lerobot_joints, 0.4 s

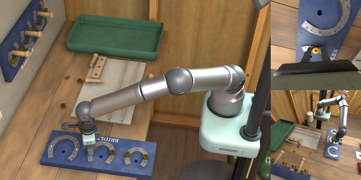R joints -56 57 -43 75 40 63 169, 575 339 54, 0 0 -100, 33 -94 0, 34. Torso joints 522. Base. Camera 193 1322 1373, 14 -71 -69, -98 -19 0
{"j1.pos": -56.1, "j2.pos": 57.2, "j3.pos": -42.6, "j4.pos": 74.9, "j5.pos": 39.9, "j6.pos": 62.7, "j7.pos": 169.3, "grip.pos": 31, "t1.pos": 522.0, "forward.pos": 0.0, "left.pos": 0.0, "turn_left.pos": 0.0}

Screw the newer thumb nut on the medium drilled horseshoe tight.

{"j1.pos": -55.5, "j2.pos": 56.8, "j3.pos": -41.3, "j4.pos": 74.6, "j5.pos": 38.1, "j6.pos": 62.4, "j7.pos": 159.0, "grip.pos": 31, "t1.pos": 521.8, "forward.pos": 0.0, "left.pos": 0.0, "turn_left.pos": 0.0}
